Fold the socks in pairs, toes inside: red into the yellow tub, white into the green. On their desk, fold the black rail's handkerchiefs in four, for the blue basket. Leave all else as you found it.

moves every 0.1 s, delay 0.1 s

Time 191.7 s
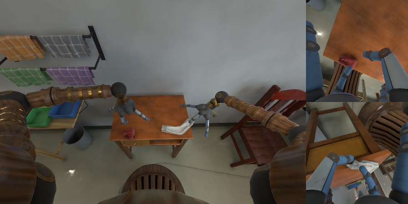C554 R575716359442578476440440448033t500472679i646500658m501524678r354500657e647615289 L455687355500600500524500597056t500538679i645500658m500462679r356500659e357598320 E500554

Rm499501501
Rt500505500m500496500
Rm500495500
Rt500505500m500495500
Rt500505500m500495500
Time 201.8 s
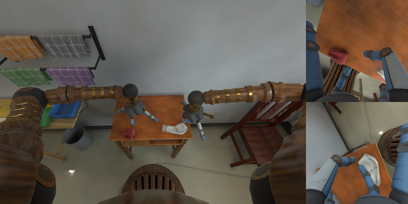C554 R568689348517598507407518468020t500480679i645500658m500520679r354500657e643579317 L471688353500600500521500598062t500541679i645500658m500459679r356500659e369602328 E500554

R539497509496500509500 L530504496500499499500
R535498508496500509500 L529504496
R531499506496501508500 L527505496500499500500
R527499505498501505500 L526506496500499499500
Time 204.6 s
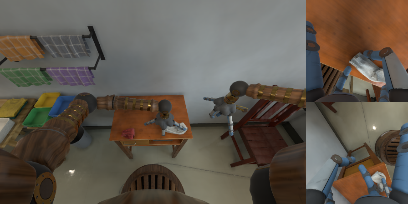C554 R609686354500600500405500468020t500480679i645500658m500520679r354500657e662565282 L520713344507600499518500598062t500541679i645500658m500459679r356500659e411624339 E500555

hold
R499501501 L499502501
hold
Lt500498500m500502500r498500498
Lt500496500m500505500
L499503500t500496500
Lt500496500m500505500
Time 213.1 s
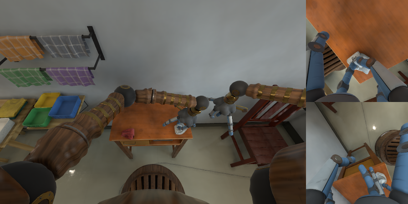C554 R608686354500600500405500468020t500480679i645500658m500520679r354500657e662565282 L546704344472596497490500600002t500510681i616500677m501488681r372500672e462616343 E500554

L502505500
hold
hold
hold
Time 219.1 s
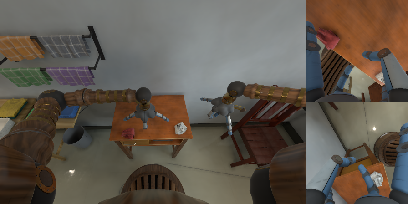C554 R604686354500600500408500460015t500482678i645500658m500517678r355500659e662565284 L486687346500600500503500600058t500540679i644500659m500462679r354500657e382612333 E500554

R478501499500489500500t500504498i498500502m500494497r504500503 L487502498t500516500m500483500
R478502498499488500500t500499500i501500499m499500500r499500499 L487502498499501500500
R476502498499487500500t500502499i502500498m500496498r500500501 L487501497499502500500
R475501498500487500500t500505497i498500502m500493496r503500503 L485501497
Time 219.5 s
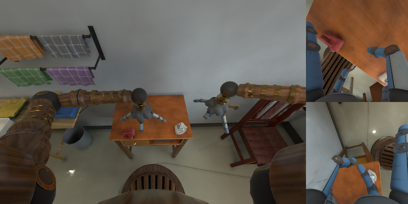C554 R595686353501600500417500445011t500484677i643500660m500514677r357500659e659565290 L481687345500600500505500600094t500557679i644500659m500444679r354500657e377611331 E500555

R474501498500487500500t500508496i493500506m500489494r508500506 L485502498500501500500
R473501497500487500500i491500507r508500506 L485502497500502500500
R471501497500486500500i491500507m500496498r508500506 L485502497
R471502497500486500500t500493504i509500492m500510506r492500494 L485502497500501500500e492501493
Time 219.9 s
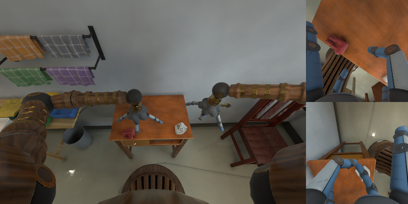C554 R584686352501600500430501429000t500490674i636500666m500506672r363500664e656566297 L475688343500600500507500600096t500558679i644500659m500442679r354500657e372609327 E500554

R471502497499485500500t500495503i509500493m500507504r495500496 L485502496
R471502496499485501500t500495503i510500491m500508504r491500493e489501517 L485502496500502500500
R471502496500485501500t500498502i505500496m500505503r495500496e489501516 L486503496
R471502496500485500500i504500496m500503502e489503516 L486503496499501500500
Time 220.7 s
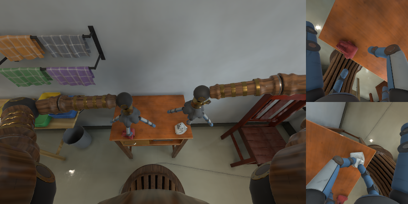C554 R559688348500600500468500405014t500483679i646500657m500516679r354500657e644567316 L463689339500600500512500599096t500558679i644500659m500442679r354500657e361607319 E500555

R464508492500486500500 L486505493500503500500
R465510492500487500500 L486506494500502500500
R469512492500487500500 L487507494499503500500
R474512494500487500500 L490508495499503500500
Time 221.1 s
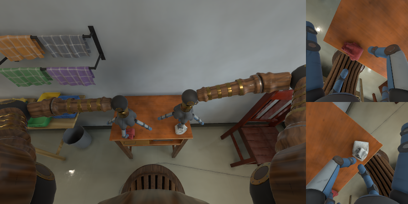C554 R544691344501600500489500401014t500483679i646500657m500516679r354500657e634572327 L457691336500600500516500599096t500558679i644500659m500442679r354500657e356605314 E500554

R482513496499488501500 L493508497500502500500
R489515497499489501500 L496509499500502500500
R495517498500492500500 L498511500
R499520498500495500500 L499513500
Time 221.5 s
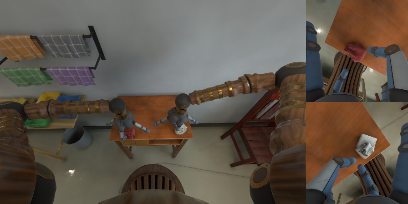C554 R537697342500600500507500400014t500483679i646500657m500516679r354500657e627577333 L455694335500600500520500598096t500558679i644500659m500442679r354500657e354605312 E500555

R502523499500497500500 L499515501
R503523500500497500500 L499515501
R501514500 L499510501
R500505501
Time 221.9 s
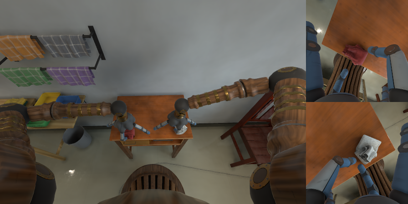C554 R539706341500600499512499401014t500483679i646500657m500516679r354500657e625582333 L455700334500600500520500598096t500558679i644500659m500442679r354500657e355607311 E500554

R499501501
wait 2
R503500501
R508500502
R511500503
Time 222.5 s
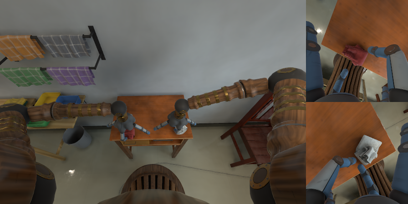C554 R539706341500600500512500401014t500483679i646500657m500516679r354500657e626582333 L455700335500600500520500598096t500558679i644500659m500442679r354500657e355607311 E500555

R511501503
R511501502501501501500
R512501502
R514501503
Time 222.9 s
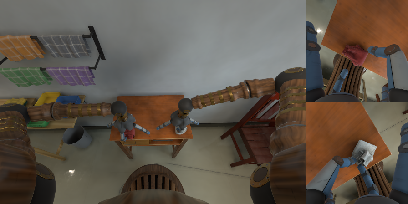C554 R544706342500600500512500401014t500483679i646500657m500516679r354500657e630581330 L455700335500600500520500598096t500558679i644500659m500442679r354500657e355607311 E500555

R513501504
R514502504
R514502503
R514502502
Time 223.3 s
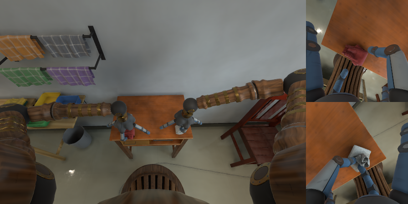C554 R550706343499600501511501401014t500483679i646500657m500516679r354500657e634578326 L455700335500600500520500598096t500558679i644500659m500442679r354500657e355607311 E500554

R515502503
R515502503
R516501503
R516499503
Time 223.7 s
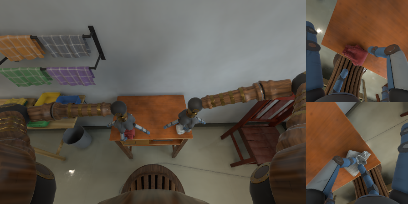C554 R557707344499600501511501401014t500483679i646500657m500516679r354500657e638576323 L455700335500600500520500598096t500558679i644500659m500442679r354500657e355607311 E500554

R514497503
R510496502e505488495
R507495502e503488497
R503492501e505490495
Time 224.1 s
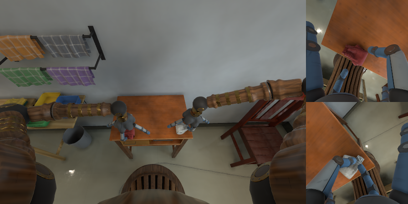C554 R564706345499600501511501401014t500483679i646500657m500516679r354500657e641572320 L455700335500600500520500598096t500558679i644500659m500442679r354500657e355607311 E500555

R501490500e506490494
R501489500e504491495
R501488501
R500487501
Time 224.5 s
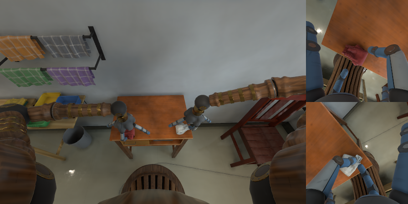C554 R565701345499600501511501401014t500483679i646500657m500516679r354500657e642567319 L455700335500600500520500598096t500558679i644500659m500442679r354500657e355607311 E500554

R500487501
R499493501
hold
hold
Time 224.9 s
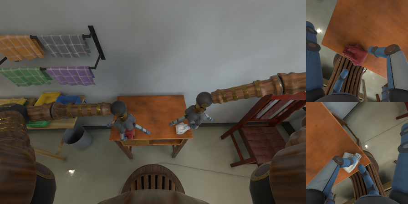C554 R565696345499600501511501401014t500483679i646500657m500516679r354500657e643563318 L455700335500600500520500598096t500558679i644500659m500442679r354500657e355607311 E500554

hold
R497501500500499499500t500494500m500506500 Lt500497499i501500499m500504499r501500501
R494501500t500489500m500511500 L499501500500499500500t500494498i499500501m500508498r504500504
R492501500499498500500t500484500m500516500 L499501501500498500500t500498500i501500499m500503500r500500501
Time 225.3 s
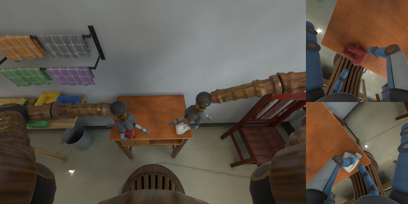C554 R565696345500600501512501401019t500480679i646500657m500519678r354500657e642563319 L455700335500600500520500598093t500557679i644500659m500444679r354500657e355607311 E500555

R492501499t500483500m500518501 L499501501500498499500i502500498m500499501
R493501499500498500500t500482500m500519501
R493502499t500482500m500519500 L499502501500498500500i503500497r499500499
R492502500500498500500t500483500m500518500 L500502501
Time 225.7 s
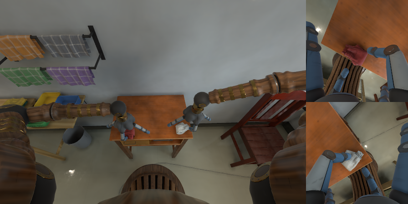C554 R562696344500600500515500401061t500459679i646500657m500539679r354500657e641563321 L455700335501600500517500599091t500556679i643500660m500445679r356500659e354608310 E500554

R492502500 L500502501500498500500
R492502500499498500500t500495500 L499501501500498500500
R492502499499498500500 L499501501500498500500
R492502499500498500500 L499502501500498500500
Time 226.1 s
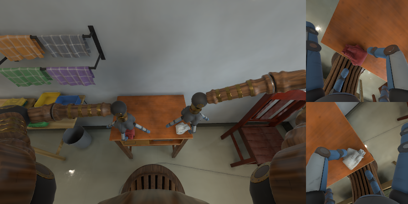C554 R559696344500600500518500402089t500445679i646500657m500554679r354500657e639564323 L455700335500600500514500599091t500556679i643500660m500445679r356500659e355609310 E500555

R492502499500498499500 L499502501500498500500
R493502500500497499500 L499501500500498500500
R494503500 L499501501500498500500
R494503500500498500500 L499502501500498500500
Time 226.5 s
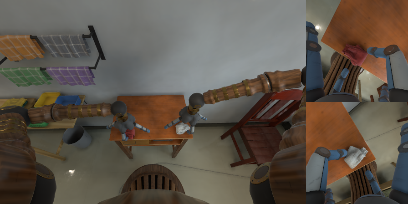C554 R556697343501600500521500402090t500445679i646500657m500554679r354500657e637565325 L455700335500600500511500599091t500556679i643500660m500445679r356500659e355609310 E500554

R494503500
R494504500 L499503500499499500500
R495505500 L499503501499498500500
R495506500500499500500 L500503501
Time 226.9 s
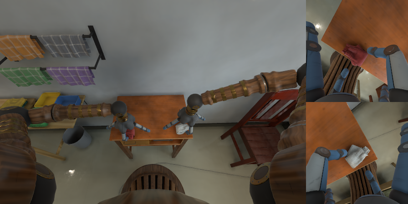C554 R554698343501600500523500403090t500445679i646500657m500554679r354500657e635567327 L455700335500600500508500600091t500556679i643500660m500445679r356500659e355610310 E500554

R495507500 L500504501
R495507500 L499504501500499499500
R496506500 L499504500
R497506500 L499503500
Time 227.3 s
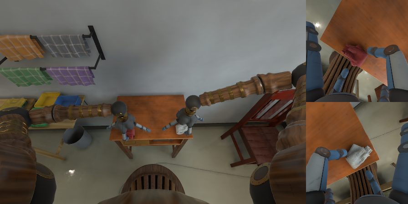C554 R552701343500600500523500403090t500445679i646500657m500554679r354500657e634570328 L455701335501600500506500600091t500556679i643500660m500445679r356500659e355611309 E500554

R497506500 L499503501500499500500
hold
hold
hold
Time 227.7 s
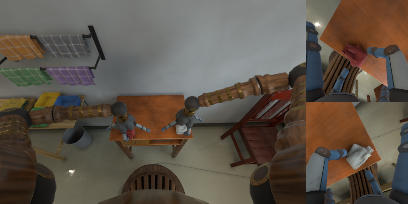C554 R552702342500600500523500403090t500445679i646500657m500554679r354500657e633571328 L455702335501600500505500600091t500556679i643500660m500445679r356500659e355611309 E500554

R499504501 L499505501
R499508501499499500500 L499509501
R499510500 L499511501
R499511500500500500500 L499511501
R499512501 L499512500
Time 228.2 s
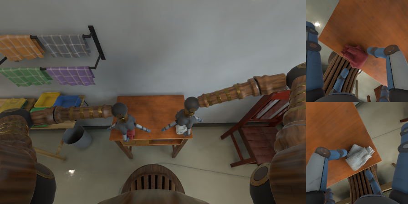C554 R552705342500600499524499403090t500445679i646500657m500554679r354500657e632573329 L455705335501600500505500600091t500556679i643500660m500445679r356500659e356612309 E500555

R499512502 L499512500500501500500
R499511501 L499512501
R499511500 L499511501
R499510500 L499511501
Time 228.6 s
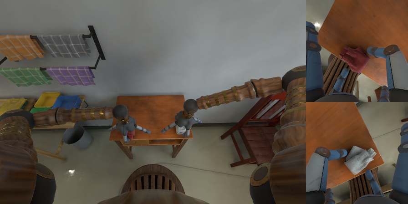C554 R551709342500600499524499403090t500445679i646500657m500554679r354500657e632577329 L455709335500600500506500600091t500556679i643500660m500445679r356500659e356614308 E500554

R499509501 L499509501
L499506500
R499502501
hold
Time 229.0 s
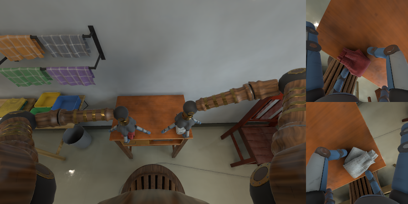C554 R552713342500600499524499403090t500445679i646500657m500554679r354500657e631580329 L455713335500600500506500600091t500556679i643500660m500445679r356500659e357616308 E500555

hold
Rt500506500m500494500 Lt500494500i503500497m500506500
Rt500511500m500489500 Lt500489500m500512500
Rt500512500m500488500 Lt500488500m500513500
Rt500512500m500488500 Lt500488500i503500497m500513500
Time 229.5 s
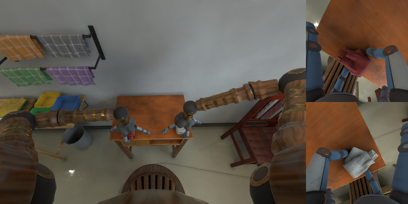C554 R552713343500600500524500403080t500451679i646500657m500550679r354500657e631580329 L455713335500600500506500600081t500550679i643500660m500450679r356500659e357616308 E500554

Rt500512500m500487500 Lt500488500m500501499
Rt500512500m500487500 L499502502501500501500t500488500
Rt500513500m500487500 Lt500488500
Rt500513500m500487500 L500502501500500500500t500487500
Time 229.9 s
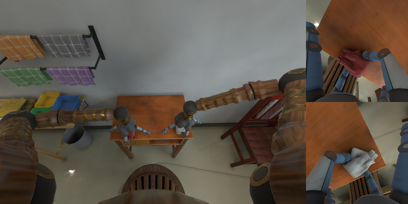C554 R552713343500600500524500403049t500466679i646500657m500535679r354500657e631580329 L455713335500600500506500600062t500535679i642500661m500453680r356500659e357616308 E500555

Rt500502499m500496498 L499501501t500493499m500502499
Rt500506497i496500503m500490496r502500502 Lt500498498i503500497m500509498r499500499
Rt500510495i493500506m500485493r506500506 Lt500497497i499500501m500513497r503500502
Rt500512495i492500506m500484493r510500508 Lt500496497i496500504m500513497r507500505
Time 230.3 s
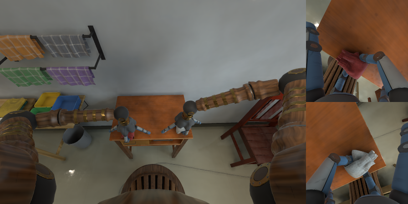C554 R552713343500600500524500403030t500475678i645500658m500525678r354500658e631580329 L455713335500600500506500600049t500524678i642500661m500455678r356500659e357616308 E500554

Rt500508497i492500506 Li494500505m500510497r508500506
Ri492500506m500494497r508500506 Lt500496499i492500506m500507498r506500504
Ri492500505r508500506 Li492500506r503500502
Ri492500505r508500505
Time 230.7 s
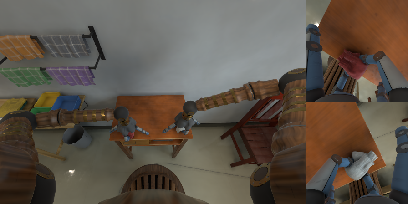C554 R552713343500600500524500403010t500484675i636500665m500514674r364500666e631580329 L455713335500600500506500600033t500520676i636500666m500468675r370500670e357616308 E500554

Ri492500505r508500505 Lt500497499i496500503m500503499r498500499
Ri493500504m500495498r507500504 Lm500503500
Ri493500504r508500504
Rt500504498i493500504 Lt500498500r499500499
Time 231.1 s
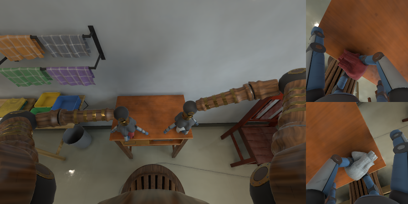C554 R552713342500600500524500403010t500484675i626500671m500514674r374500672e631580329 L455713335500600500506500600026t500517675i630500671m500471675r372500672e357616308 E500554

Ri494500503m500494497r506500503 Lm500502499
Ri494500503r506500503 Lt500498500m500503499
Ri495500503 Lt500498500
hold
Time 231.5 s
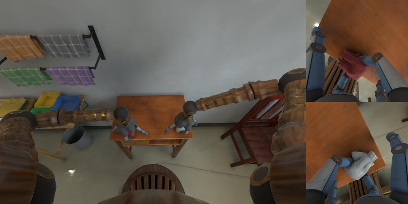C554 R552713342500600500524500403010t500484675i619500675m499513674r381500676e631580329 L455713335500600500506500600023t500516675i629500671m500473675r375500674e357616308 E500554

Ri498500501 Lt500498500m500502500
Lm500502500
Lt500498499
Lt500498499m500503499
Lt500498499
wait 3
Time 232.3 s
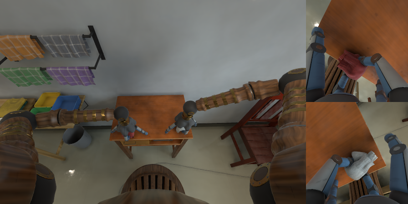C554 R552713343500600500524500403010t500484675i615500677m499513674r384500677e631580329 L455713335500600500506500600018t500513675i629500671m500475675r376500674e357616308 E500554

Lm500502500
hold
Lt500498500
Lm500503499
hold
Lt500498500m500504499
Lt500498499
Lt500497499
Lm500504499
hold
Lt500497499
Lm500504498
hold
Lt500497499
Lm500504498
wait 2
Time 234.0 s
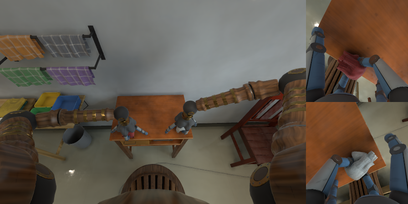C554 R552713343500600500524500403010t500484675i615500677m499513674r384500677e631580329 L455713335500600500506500600012t500509676i629500671m500478675r376500674e357616308 E500554

R499499501 L499500501m500505498
R499496501 L499497501
R499494500 L500495501
R499493500 L500494501
R499493501500500501500 L499493500
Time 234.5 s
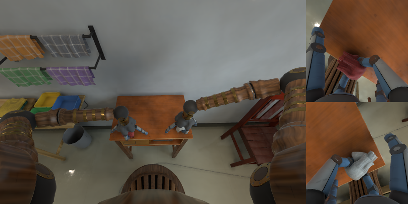C554 R551711342500600500524500403010t500484675i615500677m499513674r384500677e632578329 L455711335500600500506500600011t500509676i629500671m500478675r376500674e357615309 E500554

R500493501 L499493500
R500492501500500500500 L499493501500499499500
R499492501 L499492501e501500500
R498492500 L499492501e502500501
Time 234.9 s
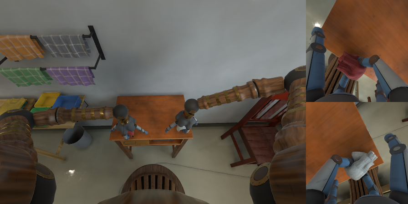C554 R552707343499600500524500403010t500484675i615500677m499513674r384500677e633575328 L455707335500600500506500600011t500509676i629500671m500479675r376500674e356613309 E500555

R499492500 L499493501
R500493501 L499494501
R499493502 L499493501
R499494501 L499494501
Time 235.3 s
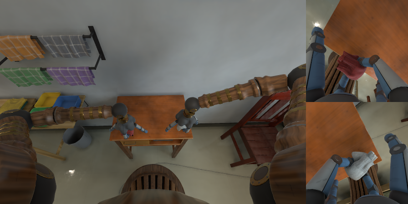C554 R552704342499600500524500403010t500484675i615500677m499513674r384500677e633573328 L455704335500600500505500600011t500509676i629500671m500479675r376500674e355613308 E500554

R499495500 L499495501
R499497500 L499497500
R499499501
hold
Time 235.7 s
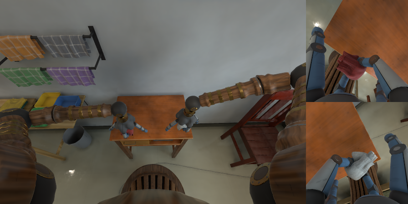C554 R551701342499600500524500403010t500484675i615500677m499513674r384500677e634571328 L455701335500600500505500600011t500509676i629500671m500479675r376500674e355612308 E500554

hold
hold
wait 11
R498497499 L493498500
R496494496500501500500 L485494499
